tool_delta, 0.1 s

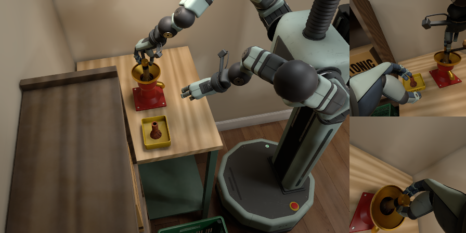R -128 826 917, -1 100 0, -92 -1 40, 28, tips 12 18 104, 20 59 105, 5 59 106, -8 34 50. L 45 808 748, -24 82 51, 91 1 41, 42, tips 13 -12 104, 20 -66 105, 5 -66 105, -9 -34 55. Base. Camera 1833, -1 78 62, 100 2 0

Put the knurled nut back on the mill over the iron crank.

R500500500500500444504t500499500i500503500m500502500r500500500 L500499500500500500500t500500500i500500500m500500500r500500500 B500500500
